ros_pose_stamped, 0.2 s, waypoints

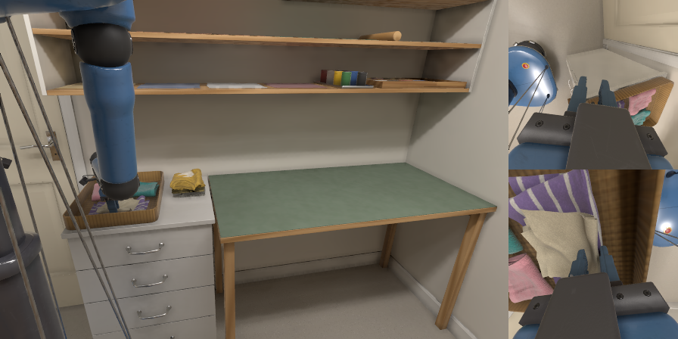R 475 -52 42, 17 0 -99, -99 -4 -17, 24. L 394 285 176, 34 0 -94, 91 -26 33, 23. Base. Camera -640 -411 620, 92 -18 -36, -18 -98 2
right_pose: {position: {x: 0.4754, y: -0.0520, z: 0.0415}, orientation: {x: -0.718, y: 0.691, z: -0.062, w: 0.057}}
right_gripper: {position: 0.0238}
left_pose: {position: {x: 0.3941, y: 0.2854, z: 0.1764}, orientation: {x: 0.781, y: 0.600, z: 0.139, w: 0.104}}
left_gripper: {position: 0.0235}
base: {forward: 0.0000, left: 0.0000, turn_left: 0.000}

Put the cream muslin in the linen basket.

right_pose: {position: {x: 0.4617, y: -0.0519, z: 0.0453}, orientation: {x: -0.718, y: 0.692, z: -0.052, w: 0.053}}
left_pose: {position: {x: 0.3941, y: 0.2847, z: 0.1760}, orientation: {x: 0.781, y: 0.600, z: 0.137, w: 0.103}}
base: {forward: 0.0001, left: 0.0006, turn_left: 0.000}
